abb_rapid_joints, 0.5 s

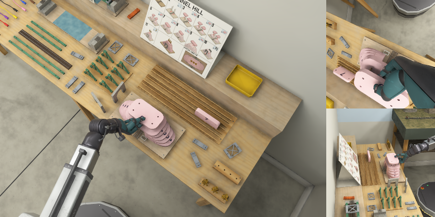R joints -23 85 66 -35 -57 -134, 713 136 143, 95 -26 -19, -21 -8 -97, 9, tips 16 31 121, 21 57 122, 5 55 123, -12 55 119, -28 67 107. Torso joints 693. Base. Camera 463 -206 1386, 27 23 -93, 66 -75 0
MoveAbsJ [-22.8,84.9,66.2,-34.8,-57.1,-134.4], vmax, fine, tool0;
g_MoveTo 9.3;
Set_thumb [15.5,31.3,121.5];
Set_index [20.9,56.6,121.5];
Set_middle [4.7,54.5,123.1];
Set_ring [-11.8,54.6,118.8];
Set_little [-27.6,66.5,107.4];
Set_torso [693.3];
Set_base [0.0,0.0,0.0];

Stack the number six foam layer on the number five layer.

MoveAbsJ [-23.0,84.0,68.4,-35.5,-57.2,-133.4], vmax, fine, tool0;
g_MoveTo 0.0;
Set_thumb [14.8,46.4,116.3];
Set_index [20.9,53.7,120.5];
Set_middle [4.7,46.7,119.2];
Set_ring [-11.7,54.1,118.6];
Set_little [-27.8,67.1,107.4];
Set_base [-0.1,-0.1,0.0];
